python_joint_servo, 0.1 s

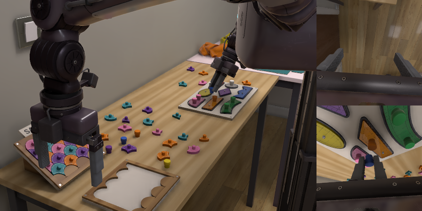R joints 58 121 -128 112 -4 20 40, 160 -470 73, 42 29 -86, -57 82 0, 18. L joints 128 63 -141 97 -71 14 -173, 463 409 235, 0 0 -100, -93 36 0, 110. Torso joints 841. Base. Camera 251 950 609, 9 -91 -40, -99 -10 1
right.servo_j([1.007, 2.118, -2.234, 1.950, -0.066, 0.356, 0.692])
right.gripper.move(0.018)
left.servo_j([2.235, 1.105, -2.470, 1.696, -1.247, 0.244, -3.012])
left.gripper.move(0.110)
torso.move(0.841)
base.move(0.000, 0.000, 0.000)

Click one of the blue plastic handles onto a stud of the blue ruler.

right.servo_j([0.989, 2.149, -2.297, 1.850, -0.015, 0.484, 0.646])
right.gripper.move(0.000)
left.servo_j([2.236, 1.104, -2.469, 1.695, -1.249, 0.246, -3.012])
